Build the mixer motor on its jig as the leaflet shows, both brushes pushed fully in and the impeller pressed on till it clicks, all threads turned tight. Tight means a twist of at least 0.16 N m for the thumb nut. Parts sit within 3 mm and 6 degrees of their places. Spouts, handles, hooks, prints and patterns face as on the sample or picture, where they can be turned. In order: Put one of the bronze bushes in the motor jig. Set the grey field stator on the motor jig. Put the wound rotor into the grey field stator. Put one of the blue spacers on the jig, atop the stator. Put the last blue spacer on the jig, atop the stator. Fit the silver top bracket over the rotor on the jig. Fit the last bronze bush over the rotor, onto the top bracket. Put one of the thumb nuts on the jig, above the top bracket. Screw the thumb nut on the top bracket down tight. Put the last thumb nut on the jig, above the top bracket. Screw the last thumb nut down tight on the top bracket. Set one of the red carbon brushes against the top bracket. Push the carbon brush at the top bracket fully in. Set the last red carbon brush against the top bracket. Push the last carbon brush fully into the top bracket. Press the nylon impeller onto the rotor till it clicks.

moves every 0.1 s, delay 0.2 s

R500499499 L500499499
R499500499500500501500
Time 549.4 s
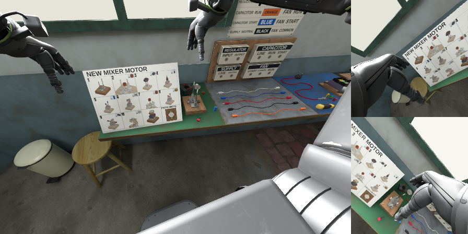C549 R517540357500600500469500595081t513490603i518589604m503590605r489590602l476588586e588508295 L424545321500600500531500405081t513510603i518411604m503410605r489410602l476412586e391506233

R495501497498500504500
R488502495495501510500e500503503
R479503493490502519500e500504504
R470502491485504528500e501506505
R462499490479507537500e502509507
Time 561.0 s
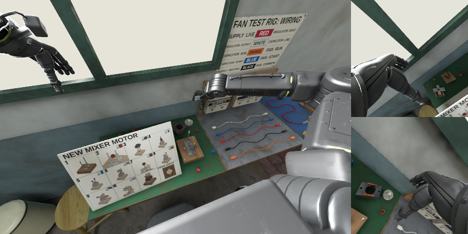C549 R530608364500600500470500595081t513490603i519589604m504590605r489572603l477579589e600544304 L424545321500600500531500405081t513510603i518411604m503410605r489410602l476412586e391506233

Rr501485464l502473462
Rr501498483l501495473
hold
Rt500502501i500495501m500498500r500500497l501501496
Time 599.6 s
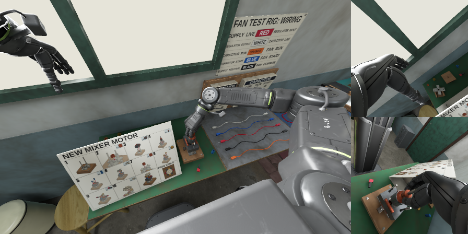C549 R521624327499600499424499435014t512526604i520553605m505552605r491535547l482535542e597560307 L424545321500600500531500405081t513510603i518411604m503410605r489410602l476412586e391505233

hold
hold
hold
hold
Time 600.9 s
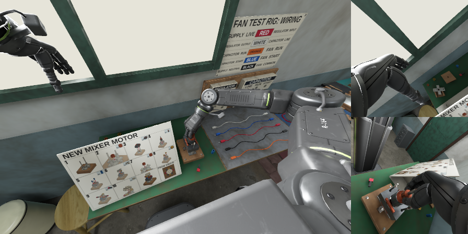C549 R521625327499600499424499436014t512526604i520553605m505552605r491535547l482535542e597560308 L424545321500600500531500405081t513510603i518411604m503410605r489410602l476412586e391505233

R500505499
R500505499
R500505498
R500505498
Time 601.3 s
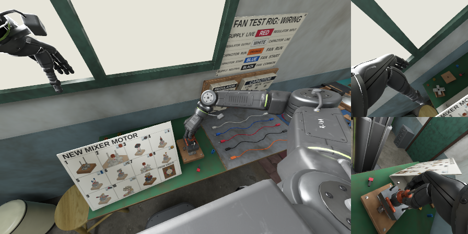C549 R520627328498600498424498436014t512526604i520553605m505552605r491535547l482535542e596561308 L424545321500600500531500405081t513510603i518411604m503410605r489410602l476412586e391505233

R500505498
R500505499
R500505499
R500505498
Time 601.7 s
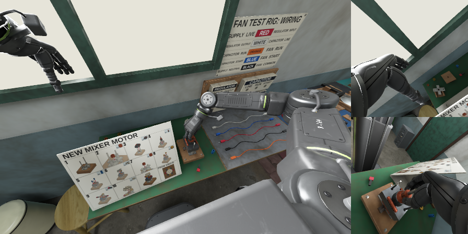C549 R521630327498600498424498436014t512526604i520553605m505552605r491535547l482535542e596562308 L424545321500600500531500405081t513510603i518411604m503410605r489410602l476412586e391505233

R500505498
R500505498
R500505499
R500505499t501516495i498490497m500492496r500501500
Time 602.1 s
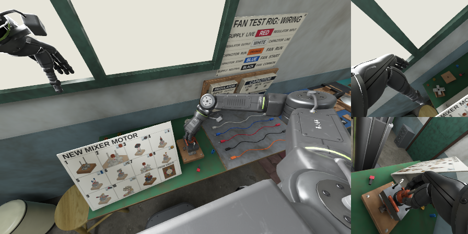C549 R521632327498600498424498436014t512526604i520553605m505552605r491535547l482535542e596563308 L424545321500600500531500405081t513510603i518411604m503410605r489410602l476412586e391505233

R500505499
R500504499
hold
hold
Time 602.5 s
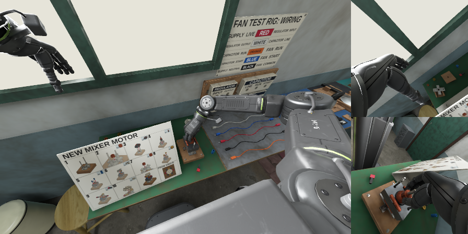C549 R521634327498600498424498436015t512525604i520553605m505552605r491536547l482535542e595564309 L424545321500600500531500405081t513510603i518411604m503410605r489410602l476412586e391505233

R500499498
hold
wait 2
R499499499t501513496i499493498m500494497
Rt500504499i500498499m500498499
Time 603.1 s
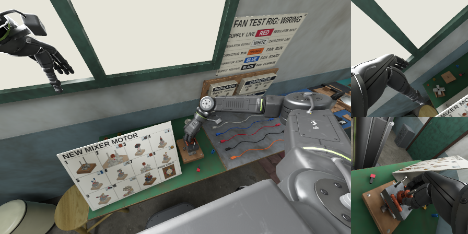C549 R521635327498600498424498436015t512525604i520553605m505552605r491536547l482535542e595564309 L424545321500600500531500405081t513510603i518411604m503410605r489410602l476412586e391505233

Rt500499500i500501500m500501500
R500499499t500499500i500501500m500501500
Rt500498500i500502500m500502500
Rt500498500i500502500m500502500
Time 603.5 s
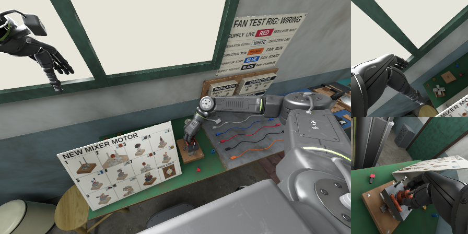C549 R520635328498600498424498436019t512523604i520555605m505554605r491536547l482535542e595564309 L424545321500600500531500405081t513510603i518411604m503410605r489410602l476412586e391505233

Rt500495500i500505500m500505500r500499501l500499501
Rm500505500r500500503l501498502
Rr500498505l500499504
Rr500499503l500499503
Rm500501500r500498503l500499505
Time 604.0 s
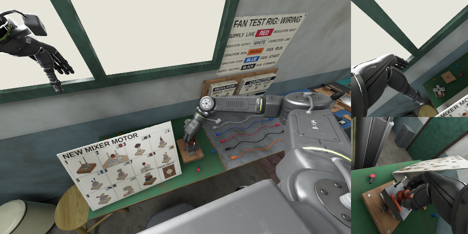C549 R520635328498600498424498436028t512519604i520560605m506559605r491535550l482533545e595564309 L424545321500600500531500405081t513510603i518411604m503410605r489410602l476412586e391505233

R500495499t501500500r500499503
R500489499
R500479499
R500470498r500500502
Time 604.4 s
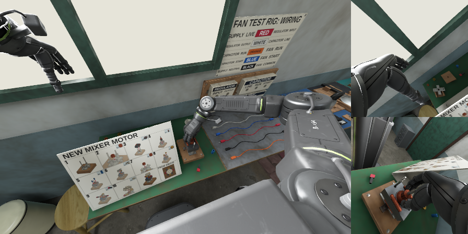C549 R520633328498600498424498436029t513519604i520560605m506560605r491533554l482532549e595564309 L424545321500600500531500405081t513510603i518411604m503410605r489410602l476412586e391505233

R500462499e505483498
R501458498500501500500l501500501
R506462495500503499500
R513468490501507499500
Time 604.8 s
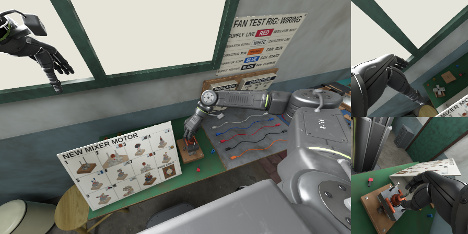C549 R521623327498600499423498436029t513519604i520560605m506560605r491533556l482532550e597559308 L424545321500600500531500405081t513510603i518411604m503410605r489410602l476412586e391506233

R525474483501512498500
R537478476501516498500
R548482472501518498500
R554485471500519499500
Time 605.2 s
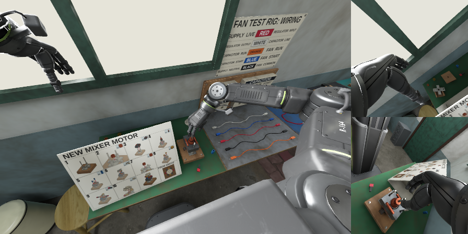C549 R527613323500600500417500445029t513519604i520560605m506560605r491533556l482532550e606556299 L424545321500600500531500405081t513510603i518411604m503410605r489410602l476412586e391506233

R555489472499518500500
R550492474499516501500
R539495479499513501500
R527498485499509501500
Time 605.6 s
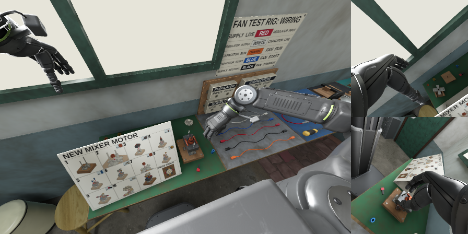C549 R544609315500600500407500463029t513519604i520560605m506560605r491533556l482532550e619555278 L423545321500600500531500405081t513510603i518411604m503410605r489410602l476412586e391506234

R515499491
hold
hold
hold
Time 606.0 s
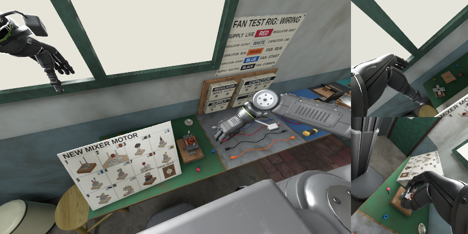C549 R551609311499600500404499470029t513519604i520560605m506560605r491533556l482532550e623555268 L423545321500600500531500405081t513510603i518411604m503410605r489410602l476412586e391506234

hold
L500500498
R500504498e500507500 L500504498e500505501
R500512499e500515500 L499512498e500513501
R500522499e500522501 L499522499e500521501
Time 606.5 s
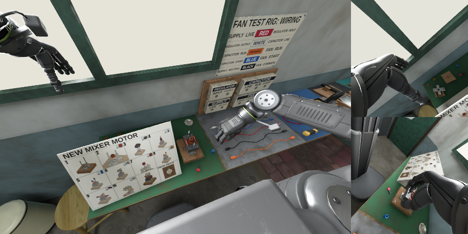C549 R551609311499600499404499470029t513519604i520560605m506560605r491533556l482532550e623556267 L423545321500600500531500405081t513510603i518411604m503410605r489410602l476412586e391506234

R500529499e500525502 L499530499e499527501
R499531499e500527501 L500531499e499529501
R499530499e500528501 L500530498e499529501
R499527499e500528501 L500527498e500528501
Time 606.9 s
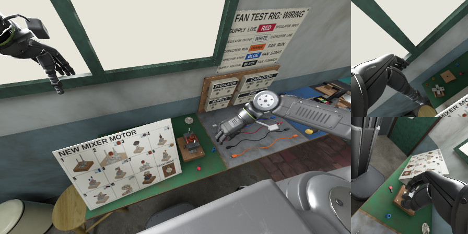C549 R552610311499600499404499470029t513519604i520560605m506560605r491533556l482532550e623556267 L423547321500600500531500405081t513510603i518411604m503410605r489410602l476412586e391506234

R500521499e500527500 L500522498e501526500
R500513498e500520499 Le502518500
hold
hold
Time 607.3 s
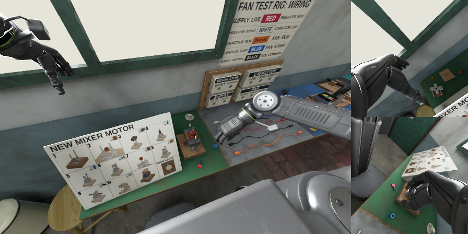C549 R552609311499600499404499470029t513519604i520560605m506560605r491533556l482532550e623556267 L423546321500600500531500405081t513510603i518411604m503410605r489410602l476412586e391506234

hold
hold
R500504502t500503500i499499500m500499500
R501509505t500507499i499496500m500497500r500500498l500501499
R502518511500500501500t500502500i500499500m500499500r500500499
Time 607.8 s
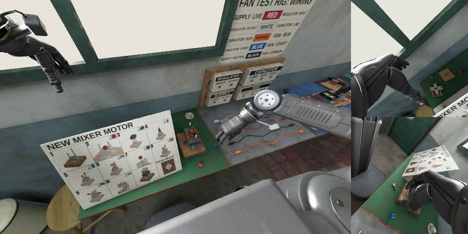C549 R552609311499600499404499470029t513519604i520560605m506560605r491533556l482532550e623556267 L423545321500600500531500405081t513510603i518411604m503410605r489410602l476412586e391506234

R503527516t500498500l500501500
R504536522r500500501l500500501
R504543525
R504544522501501498500
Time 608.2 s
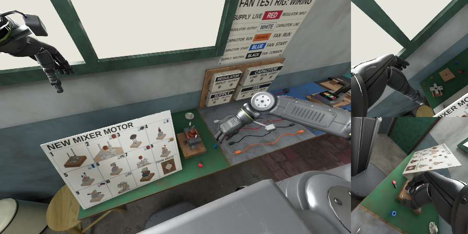C549 R552615315498600499405498470025t513521604i520559605m506559605r492534555l482533550e621556272 L423545321500600500531500405081t513510603i518411604m503410605r489410602l476412586e391506234

R504542516
R502533509
R501523503
R500512500501500499500
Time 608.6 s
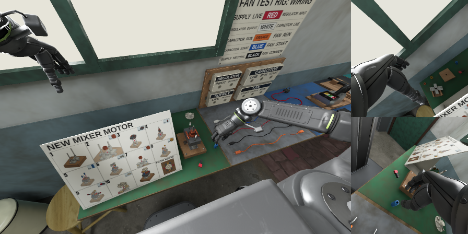C549 R554629322499600499404499471027t513519604i520559605m506559605r492534556l482533550e618558280 L424545321500600500531500405081t513510603i518411604m503410605r489410602l476412586e391506233

hold
hold
hold
hold
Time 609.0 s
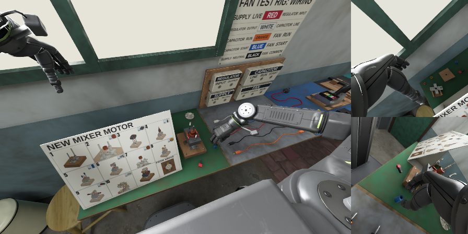C549 R554634323500600500404500471027t513519604i520559605m506559605r492534556l482533550e618558281 L424545321500600500531500405081t513510603i518411604m503410605r489410602l476412586e391506234

R500505500501500500500
R500511500
R500518500
R500521500t500503500i500497500m500498500
R500519500t500505500i500495500m500495500
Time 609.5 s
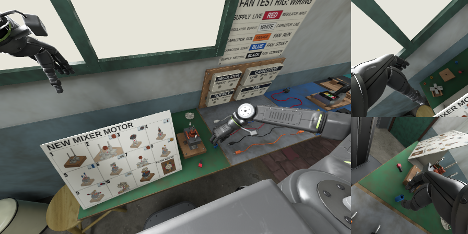C549 R554636323500600500404500471027t513519604i520559605m506559605r492534556l482533550e617559282 L424545321500600500531500405081t513510603i518411604m503410605r489410602l476412586e391506234

R500515499i500495500
Rt500504500i500495500m500495500
Rt500504500i500495500m500495500
Ri500495500m500495500
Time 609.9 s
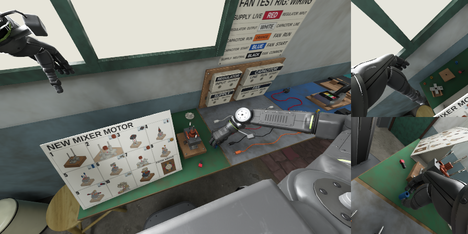C549 R554642323500600500404500471018t513524604i520554605m506554605r492534556l482533550e616560284 L424545321500600500531500405081t513510603i518411604m503410605r489410602l476412586e391506233

R500500499t500504500i500495500m500495500
Rt500504500i500494500m500495500
Rt500499500i499500500m500495500
Rt500503499i499497499m500499499
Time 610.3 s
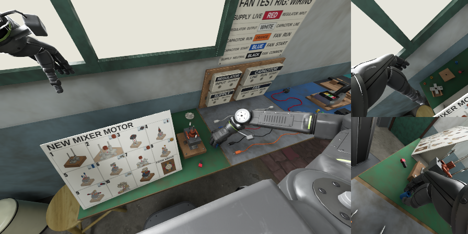C549 R554643323500600500404500471010t513527605i521549606m506549605r492534556l482533550e616560285 L424545321500600500531500405081t513510603i518411604m503410605r489410602l476412586e391506234

Rt501509497i498496498m499498498r500500498l500500498
Rt501513496i499494498m499498498
Rm500497498r500500497l501500498
Ri499494498m500496498l501500498
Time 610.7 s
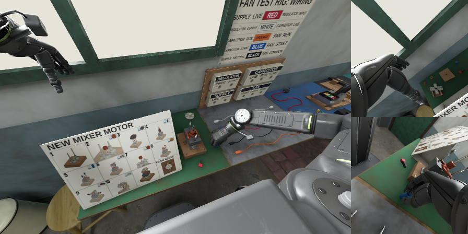C549 R554643323500600500404500471009t513527604i520548606m505548605r492534555l482533549e616560285 L424545321500600500531500405081t513510603i518411604m503410605r489410602l476412586e391506234

Rr500500498
R499496499i498493497r500500498l500500498
R499489499m500495498r500500498l500500498
R497476501500500501500t502511497r500500498
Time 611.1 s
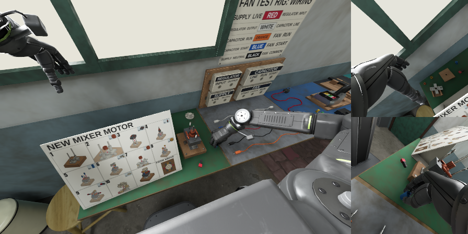C549 R554643323500600500404500471007t512528604i520548606m505548605r492533552l482533547e616560285 L424545321500600500531500405081t513510603i518411604m503410605r489410602l476412586e391506234

R493461504499500502500r500500498l500501498
R485449508499499502500r500500498
R477442512498499502500
R470439516i499493498r500501499l500501498 L499500499
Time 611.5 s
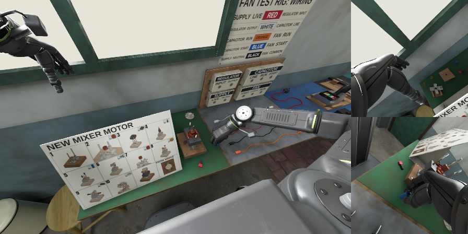C549 R553634324499600500404499471008t512528604i520548605m505547605r492533550l482534545e617558283 L424545321500600500531500405081t513510603i518411604m503410605r489410602l476412586e391506234

R465439519e487490523 Le500500500
R461441520499500501500e483488529
R457444519499500501500r500501499
R452451516
